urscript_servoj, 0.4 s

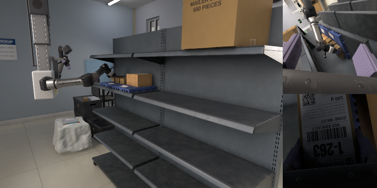R joints 94 21 -74 80 -121 71 42, 704 -49 722, 71 23 -67, 31 -95 0, 76. L joints 146 96 -82 134 -23 76 -135, 189 288 859, 20 -85 -49, 43 52 -73, 94. Torso joints 270. Base. Camera 348 -2095 915, 30 94 -18, 95 -31 0
servoj([1.6485, 0.3666, -1.2902, 1.3953, -2.1032, 1.2422, 0.7277]) # right
rq_move(48) # right
servoj([2.5546, 1.6723, -1.4302, 2.3327, -0.4027, 1.3215, -2.3507]) # left
rq_move(0) # left
set_torso([0.270])
set_base([0.000, 0.000, 0.0000])

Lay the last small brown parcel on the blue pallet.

servoj([1.6366, 0.3731, -1.2941, 1.4072, -2.1134, 1.2344, 0.7350]) # right
rq_move(60) # right
